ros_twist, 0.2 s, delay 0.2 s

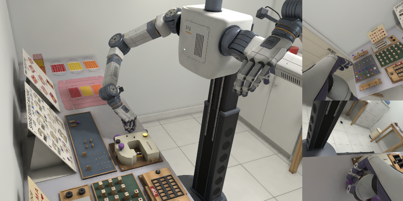R 371 -148 31, 0 0 -100, -59 81 0, 8, tips 15 34 124, 24 58 125, 6 56 126, -10 41 58, -21 40 53. L 320 473 535, 0 0 -100, -100 0 0, 96, tips 15 12 123, 21 -106 124, 4 -106 125, -13 -107 122, -28 -104 102. Base. Camera 939 921 859, -48 -74 -48, -85 53 4

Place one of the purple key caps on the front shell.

right_twist: {linear: {x: 0.086, y: 0.130, z: 0.098}, angular: {x: 0.00, y: 0.00, z: -0.97}}
right_gripper: {position: 0.000}
right_thumb: {thumb_x: 0.000, thumb_y: 0.000, thumb_z: 0.000}
right_index: {index_x: 0.000, index_y: 0.000, index_z: 0.000}
right_middle: {middle_x: 0.000, middle_y: 0.000, middle_z: 0.000}
right_ring: {ring_x: 0.000, ring_y: 0.000, ring_z: 0.000}
right_little: {little_x: 0.000, little_y: 0.000, little_z: 0.000}
left_twist: {linear: {x: 0.000, y: 0.000, z: 0.000}, angular: {x: 0.00, y: 0.00, z: 0.00}}
left_gripper: {position: 0.096}
left_thumb: {thumb_x: 0.000, thumb_y: 0.000, thumb_z: 0.000}
left_index: {index_x: 0.000, index_y: 0.000, index_z: 0.000}
left_middle: {middle_x: 0.000, middle_y: 0.000, middle_z: 0.000}
left_ring: {ring_x: 0.000, ring_y: 0.000, ring_z: 0.000}
left_little: {little_x: 0.000, little_y: 0.000, little_z: 0.000}
cmd_vel: {linear: {x: 0.000, y: 0.000}, angular: {z: 0.00}}
